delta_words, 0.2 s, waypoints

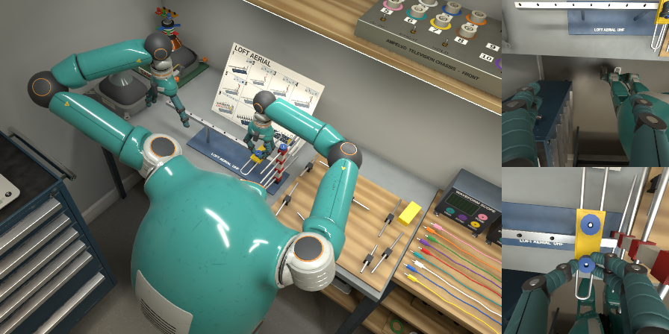R 87 1035 883, -1 100 1, 90 2 -44, 15, tips 0 -17 145, 12 15 145, -12 15 146. L -206 853 877, 0 100 0, 80 0 -60, 126, tips 0 75 145, 12 -74 147, -12 -74 147. Base. Camera 1186, 5 78 62, 100 -6 0

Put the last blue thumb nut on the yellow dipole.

R right 1 down 1 near 1 tipaway 0 close 15t500501500i500500500m500500500 L right 0 B500501500
